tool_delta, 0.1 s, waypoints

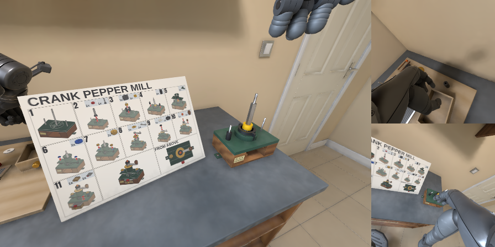R 89 -17 89, 0 100 -3, 0 3 100, 96, tips 15 -12 123, 21 106 124, 4 106 125, -13 107 122, -28 104 102. L -525 249 404, 3 99 16, 98 0 -17, 16, tips 15 -25 124, 15 -69 125, 6 -43 74, -10 -40 66, -22 -39 59. Base. Head 0 17. Camera 368, 0 52 86, 100 0 0

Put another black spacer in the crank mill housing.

R499499500499500500500t500500500 L513485521501501500501t500501500i500500501m500500500r500500500l501500500 B500501500 E500501
